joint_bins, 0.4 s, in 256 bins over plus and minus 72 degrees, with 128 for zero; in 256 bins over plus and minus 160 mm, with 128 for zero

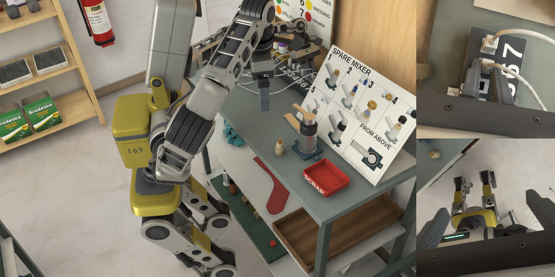R joints 163 32 -115 86 -31 112 -127, 300 -163 459, 0 0 -100, 0 -100 0, 110. L joints 81 49 -83 39 -64 80 100, 577 408 61, 20 -46 -86, -92 -40 1, 15. Torso joints 400. Base. Camera 203 -975 1085, -4 73 -68, 99 -5 -12

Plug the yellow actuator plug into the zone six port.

128 128 128 128 128 128 128 255 128 129 128 131 128 127 130 64 128 128 128 128
